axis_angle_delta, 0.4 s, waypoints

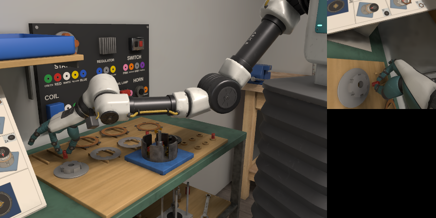R 622 -357 62, 1 -35 -94, 96 -25 10, 49, tips 19 34 124, 21 57 127, 4 139 114, -16 134 108, -35 118 91. Base. Camera 653 476 405, -36 -89 -27, -93 37 1

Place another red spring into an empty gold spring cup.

position: -14.5 2.0 4.2; rotation: 0.04 -0.02 1.00 22.3; gripper: 3.4; thumb: 0.0 0.5 -0.1; index: 0.0 -0.5 -0.1; middle: 0.0 0.0 0.0; ring: 0.0 0.0 0.0; little: 0.0 0.0 0.0
base: 0.0 0.0 0.0
